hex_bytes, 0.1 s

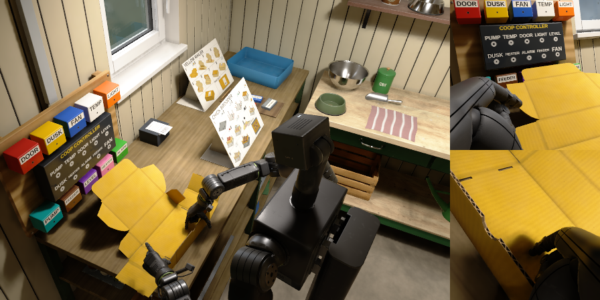R -32 1184 937, 26 94 -24, -95 29 11, 58, tips 13 -7 103, 13 91 103, 5 37 62, -9 34 55, -18 33 50. L -163 1099 748, -7 64 76, 79 51 -36, 61, tips 13 11 103, 13 -89 104, 5 -37 63, -9 -34 56, -18 -33 50. Base. Camera 1210, 4 64 77, 100 -6 0

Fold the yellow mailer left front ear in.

8008008008008008004CA8008008008008008008008008008008008008008008007AA8237CC8708187393F1800800800800800800800800800800800800800800800800800800
